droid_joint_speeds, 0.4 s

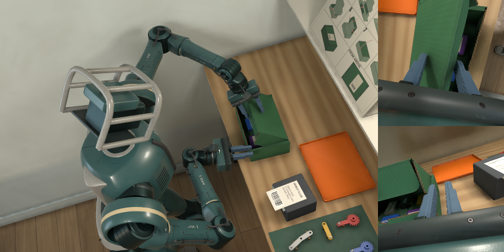R joints 46 -6 -100 96 -36 -102 93, 405 127 117, 99 6 -14, 6 -100 -3, 16. L joints 71 74 -77 117 -98 63 135, 449 279 138, 32 -27 -91, -95 -9 -31, 50. Torso joints 398. Base. Camera 352 -807 1591, -8 59 -80, 98 -8 -16

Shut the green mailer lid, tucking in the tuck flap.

[0.00, 0.00, 0.00, 0.00, 0.00, 0.00, 0.00, 0.85, -0.13, 0.13, -0.04, 0.20, -0.40, -0.33, 0.16, 0.58, 0.000, 0.000, 0.000, 0.000]
